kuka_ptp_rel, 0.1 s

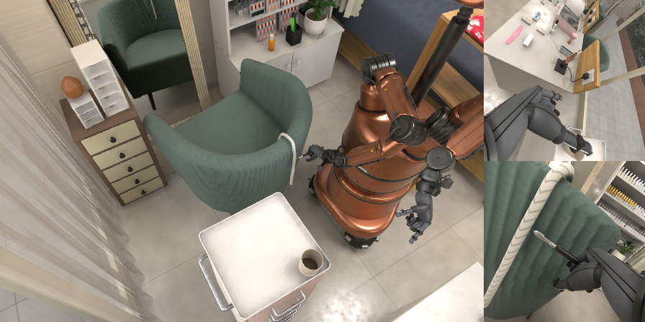R joints -69 102 -39 116 -18 25 173, 336 -146 634, 31 -28 -91, -11 -96 26, 0, tips 12 30 105, 19 38 45, 4 37 42, -10 36 44. L joints 23 -8 7 135 64 -27 54, 438 387 1049, 98 4 -20, 17 -71 68, 61, tips 13 11 103, 13 -89 104, 5 -36 62, -8 -34 56. Torso joints 26. Camera 1000 491 1971, -25 -49 -84, -87 49 -3

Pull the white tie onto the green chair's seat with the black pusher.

R: PTP_REL {A1 0.54, A2 2.11, A3 -0.16, A4 -1.78, A5 2.23, A6 -0.20, A7 -2.22}
R: GRIP(0.3)
L: PTP_REL {A1 0.00, A2 -0.08, A3 0.04, A4 -0.03, A5 0.22, A6 0.03, A7 -0.21}
L: GRIP(61.0)
